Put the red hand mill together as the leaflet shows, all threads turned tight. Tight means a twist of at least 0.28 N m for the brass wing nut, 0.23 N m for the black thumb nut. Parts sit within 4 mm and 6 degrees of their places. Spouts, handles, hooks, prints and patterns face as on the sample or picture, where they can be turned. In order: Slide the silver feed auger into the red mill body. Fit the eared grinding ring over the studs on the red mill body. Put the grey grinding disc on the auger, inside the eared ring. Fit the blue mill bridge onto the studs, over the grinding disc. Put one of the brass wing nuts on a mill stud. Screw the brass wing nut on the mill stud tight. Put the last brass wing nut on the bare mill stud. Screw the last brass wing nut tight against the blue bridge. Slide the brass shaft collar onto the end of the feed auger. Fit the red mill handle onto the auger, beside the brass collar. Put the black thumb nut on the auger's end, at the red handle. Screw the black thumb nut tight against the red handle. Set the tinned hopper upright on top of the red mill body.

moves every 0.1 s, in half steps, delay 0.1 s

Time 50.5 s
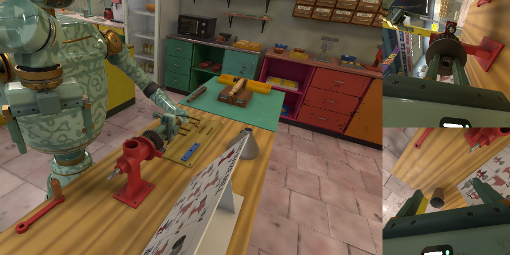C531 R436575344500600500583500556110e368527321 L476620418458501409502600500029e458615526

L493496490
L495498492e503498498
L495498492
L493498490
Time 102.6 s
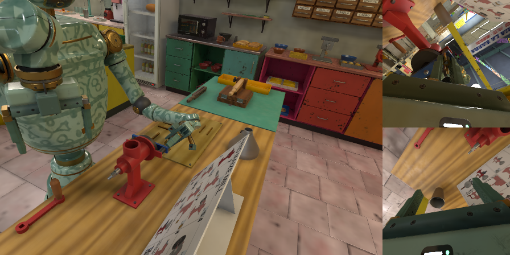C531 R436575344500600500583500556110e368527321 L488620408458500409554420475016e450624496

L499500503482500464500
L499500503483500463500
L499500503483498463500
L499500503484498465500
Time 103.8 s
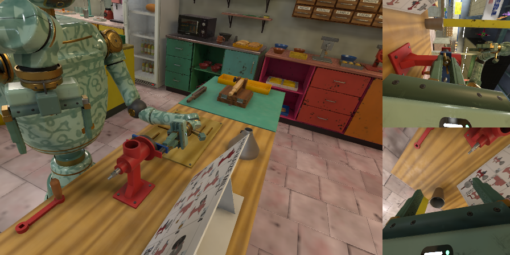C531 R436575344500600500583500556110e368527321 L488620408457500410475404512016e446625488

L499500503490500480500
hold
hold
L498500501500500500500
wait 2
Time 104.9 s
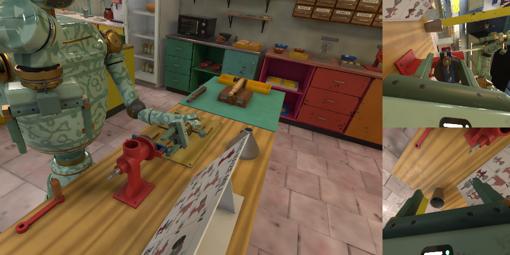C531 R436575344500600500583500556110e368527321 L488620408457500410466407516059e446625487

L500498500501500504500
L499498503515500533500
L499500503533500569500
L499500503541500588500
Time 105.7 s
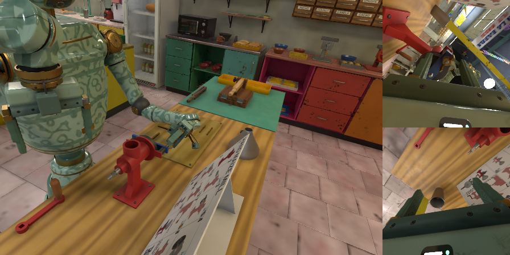C531 R436575344500600500583500556110e368527321 L488620408458500409558423473059e451624497

L500498500544500593500
L498498501542502594500
L498500501543502591500
L498500501544502593500
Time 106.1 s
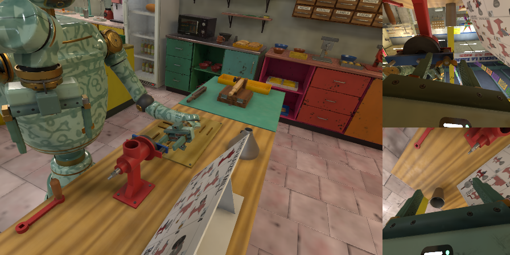C531 R436575344500600500583500556110e368527321 L488620408458500409590491458059e455622503

L498498501544500593500
L500498500544500593500
L500500500543502591500
L498500501544502593500
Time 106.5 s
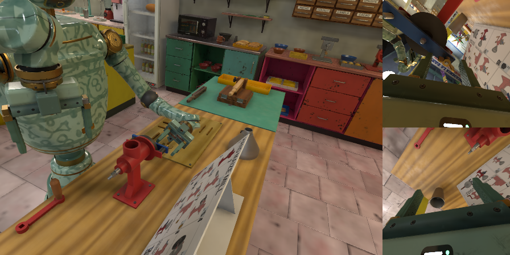C531 R436575344500600500583500556110e368527321 L488620408458500409569564468059e459618508

L498500501542502590500
L498498501526500559500
L500498500511500524500
hold
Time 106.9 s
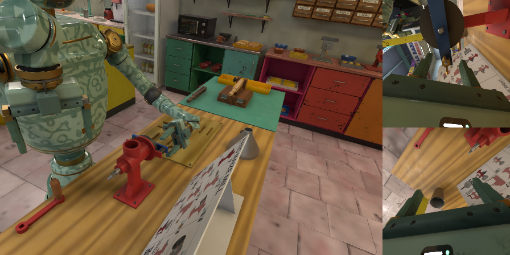C531 R436575344500600500583500556110e368527321 L488620408458500409533593484059e462616511

hold
L498500501499500498460
L498500501499500498460
L498498501500500500460
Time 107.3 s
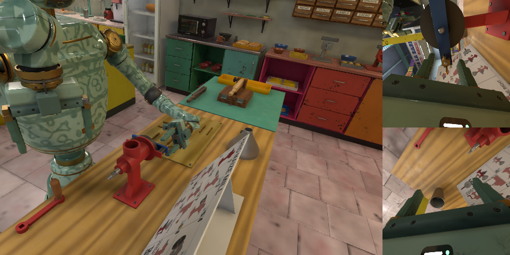C531 R436575344500600500583500556110e368527321 L488620408458500409533593484020e462616510

L500498500500500500480
hold
hold
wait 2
L500500500492500484500
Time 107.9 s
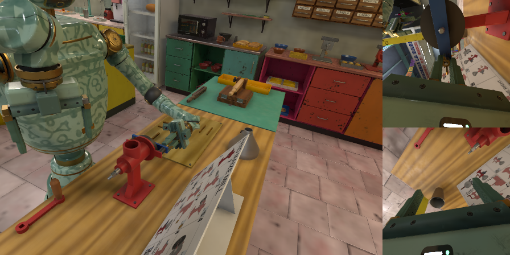C531 R436575344500600500583500556110e368527321 L488620408458500409533593484016e462616511

L500500500485500469500
L500498500483500463500
L500498500482498462500
L500498500480498463500
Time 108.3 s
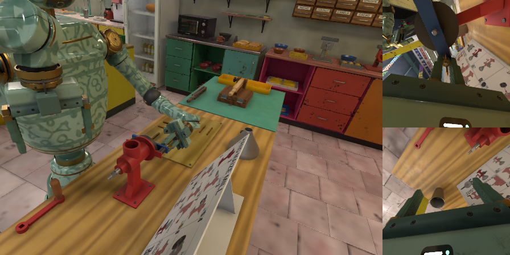C531 R436575344500600500583500556110e368527321 L488620408458500409556579474016e460618509

L500498500482500464500
L500498500482500464500
L500498500482500464500
L500498500482500464500
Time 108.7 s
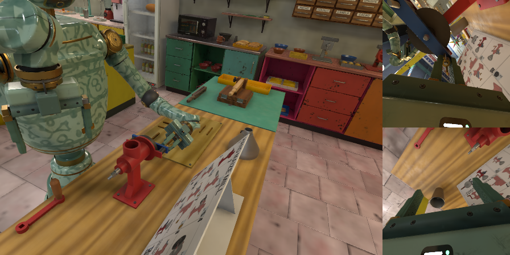C531 R436575344500600500583500556110e368527321 L488620408458500409575557465016e459619507

L498498501482500464500
L498498501482500464500
L498498501480500463500
L498498501482500464500
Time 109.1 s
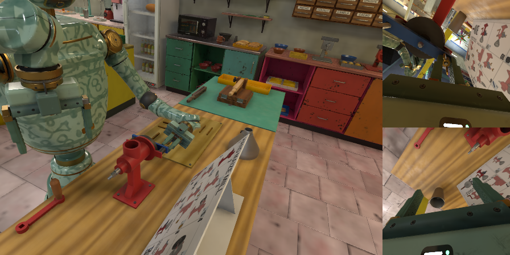C531 R436575344500600500583500556110e368527321 L488621408457500409587528459016e457621505

L498498501482500464500
L498498501482500464500
L498496501482498464500
L498496501483498463500
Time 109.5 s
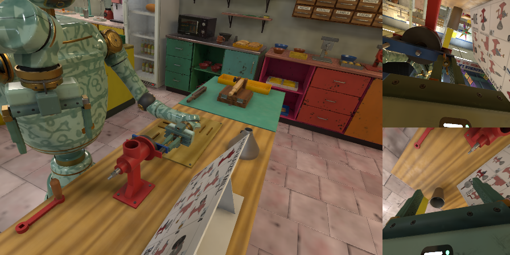C531 R436575344500600500583500556110e368527321 L488621408458500409591502458016e455622503

L498496501483500463500
L499496503482500464500
L499498503482500464500
L498498504482500464500
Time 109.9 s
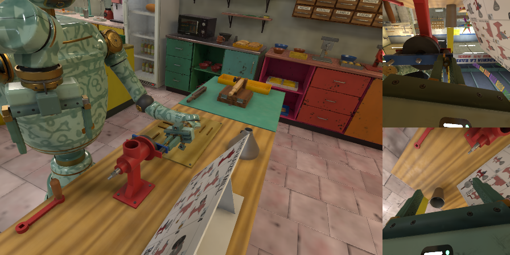C531 R436575344500600500583500556110e368527321 L488621407458500409586467460016e453623500

L498498504482500464500
L498498504480500463500
L498498504482500464500
L498498504482500464500
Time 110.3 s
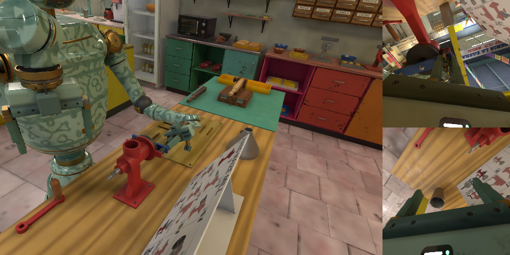C531 R436575344500600500583500556110e368527321 L488620407458500409573440466016e451624498

L498498504483500463500
L498498504483500463500
L498498504482500464500
L498498504482500464500
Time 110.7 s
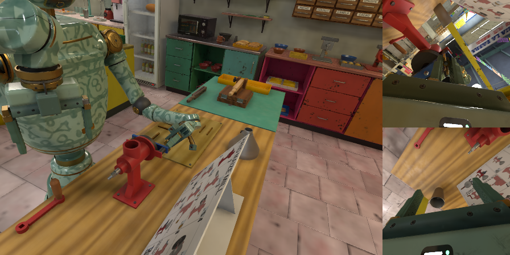C531 R436575344500600500583500556110e368527321 L488620407458500409552418475016e450624495

L498498504482500464500
L498498504482500464500
L498498504483500463500
L498500504483500463500
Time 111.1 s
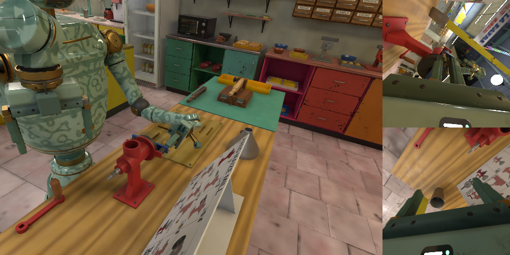C531 R436575344500600500583500556110e368527321 L488620407458500409527405487016e449625493

L498500504482500464500
L498500504482500464500
L498500504483500463500
L498500504483500463500
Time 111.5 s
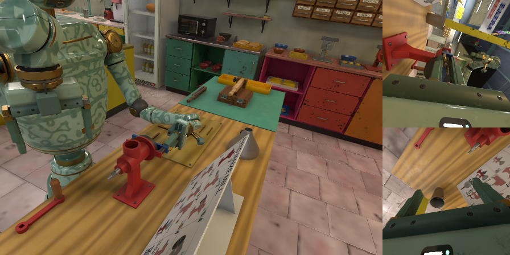C531 R436575344500600500583500556110e368527321 L488620407458500409503400499016e448625491

L498500504483500463500
L498500504482500464500
L498500504483500466500
L498502504490500480500
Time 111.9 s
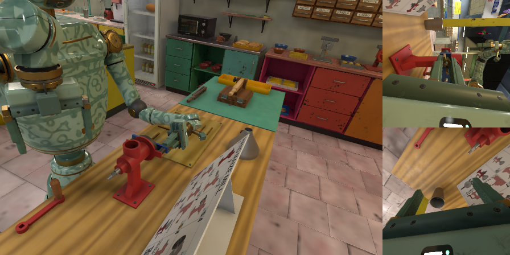C531 R436575344500600500583500556110e368527321 L488620407458500409473405513016e446625488

L498502504496500493500
hold
hold
L498498501500500500500
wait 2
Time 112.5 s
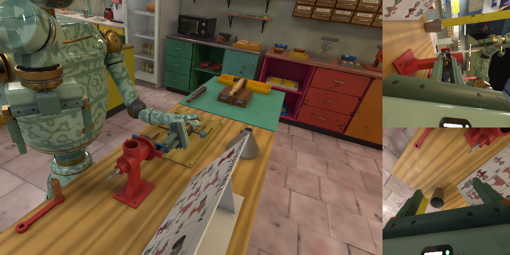C531 R436575344500600500583500556110e368527321 L488620407458500409469406515016e446625488

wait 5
L498498501500500500540
L498498501500500500540
L498500501500500500535
hold
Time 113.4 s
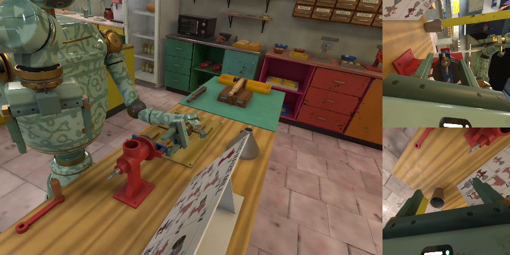C531 R436575344500600500583500556110e368527321 L488620407458499409469406515059e446625488

L500500500
L498500501512500526500
L498500504530502564500
L498500504541502588500
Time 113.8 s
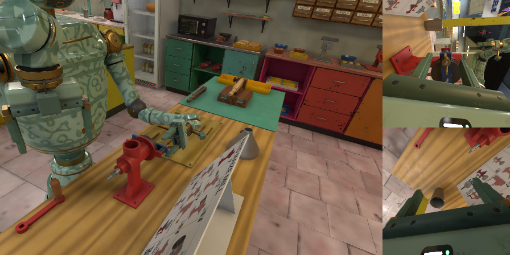C531 R436575344500600500583500556110e368527321 L488620407458499409491400505059e447625490

L499500503544500593500
L500500500544500593500
L500500500544502593500
L500498500544502593500
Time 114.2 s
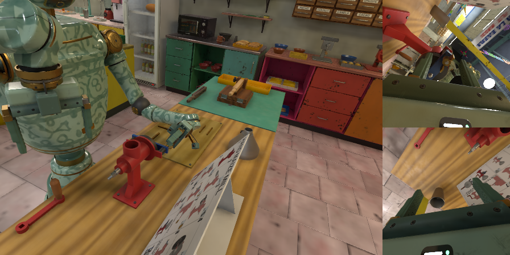C531 R436575344500600500583500556110e368527321 L488620408458500409558423473059e451624497

L498498501544502593500
L498498501544502593500
L498500501544500593500
L500500500543500591500
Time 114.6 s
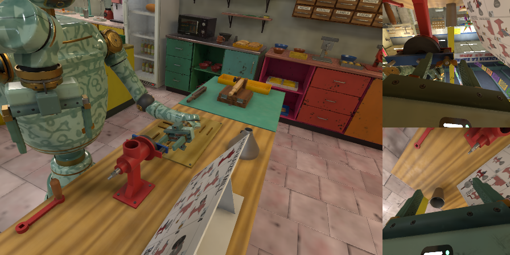C531 R436575344500600500583500556110e368527321 L488620408458500409590490458059e455622503

L500498500544502593500
L498498501544502593500
L498500501544502593500
L498500501544502593500
